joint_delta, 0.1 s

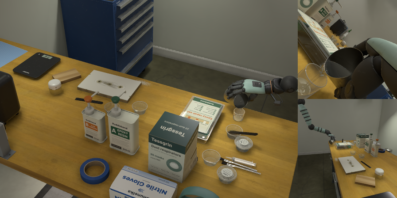R joints -9 10 68 80 -17 -2, 421 -223 77, 1 -59 -81, 40 -74 55, 62, tips 15 10 124, 24 86 126, 5 89 125, -15 89 122, -35 81 109. Torso joints 491. Base. Camera 1783 -21 1093, -72 -34 -61, -43 90 1

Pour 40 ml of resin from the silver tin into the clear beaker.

R499501499501501498485t503544488i499483499m500478497r500494500l501500500 B500500500
